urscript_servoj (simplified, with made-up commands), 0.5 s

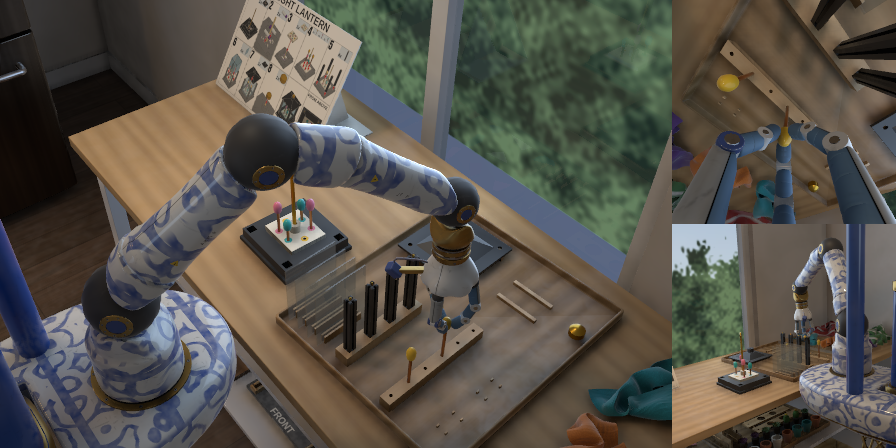R joints 35 35 13 92 -16 53 -33, 510 -236 122, -2 -9 -100, 95 32 -4, 11, tips 0 -13 146, 12 7 147, -12 6 146. Torso joints 579. Base. Camera -152 -791 1135, 45 58 -68, 79 -61 0
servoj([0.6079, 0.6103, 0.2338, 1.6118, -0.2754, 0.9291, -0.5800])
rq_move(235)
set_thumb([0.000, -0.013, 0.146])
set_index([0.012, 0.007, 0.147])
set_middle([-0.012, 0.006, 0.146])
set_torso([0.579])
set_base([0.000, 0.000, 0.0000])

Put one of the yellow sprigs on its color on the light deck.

servoj([0.5671, 0.5995, 0.2441, 1.5197, -0.2621, 1.0352, -0.5599])
rq_move(255)
set_thumb([0.000, -0.001, 0.141])
set_index([-0.004, -0.002, 0.137])
set_middle([0.004, -0.002, 0.137])
